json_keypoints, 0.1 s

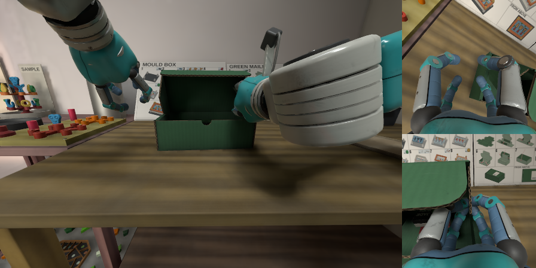R 505 -104 108, 100 -1 -6, -5 -69 -72, 0, tips 0 -5 121, 9 0 121, 0 8 123, -6 0 122. L 476 154 120, 80 9 -59, 59 -28 75, 42, tips 0 28 123, 28 0 123, 0 -28 123, -28 0 123. Base. Head 0 17. Camera 170 0 125, 96 0 -30, 0 -100 0
{"right": {"points": [384.8, -103.3, 115.4, 505.0, -97.3, 115.2, 504.0, -111.2, 100.8], "thumb": [0.0, -4.8, 120.9], "index": [9.0, 0.0, 120.7], "middle": [0.0, 8.1, 123.2], "ring": [-6.2, 0.0, 122.1]}, "left": {"points": [379.6, 143.3, 191.8, 493.9, 145.5, 143.8, 457.1, 163.1, 97.1], "thumb": [0.0, 27.8, 122.6], "index": [28.1, 0.0, 122.7], "middle": [0.0, -27.6, 123.1], "ring": [-27.9, 0.0, 122.8]}, "base": [0.0, 0.0, 0.000], "head": [-0.001, 0.300]}

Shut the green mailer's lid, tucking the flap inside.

{"right": {"points": [385.0, -103.5, 114.5, 505.3, -97.3, 112.1, 504.0, -111.1, 97.7], "thumb": [-4.0, 18.7, 102.4], "index": [-13.0, 2.0, 106.2], "middle": [-4.0, -32.9, 70.2], "ring": [32.8, 1.0, 70.1]}, "left": {"points": [394.2, 145.6, 207.3, 502.7, 152.8, 147.0, 457.6, 163.4, 101.9], "thumb": [0.0, 29.3, 122.6], "index": [29.7, 0.0, 122.7], "middle": [0.0, -29.2, 123.1], "ring": [-29.5, 0.0, 122.8]}}
